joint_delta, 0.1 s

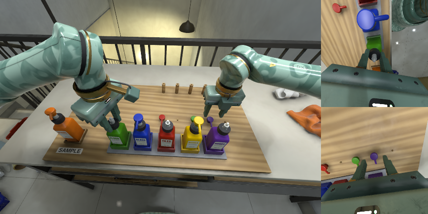R joints 97 44 -90 108 -129 107 32, 492 -189 71, 0 -1 -100, -3 -100 1, 48. L joints 89 40 -66 130 144 -138 -152, 388 148 148, 0 0 -100, -92 39 0, 30. Torso joints 236. Base. Head 2 50. Camera 188 3 465, 64 2 -77, 4 -100 0

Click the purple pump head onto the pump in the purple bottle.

R485497497495492486505500 L499499501500498499497491 B500500500
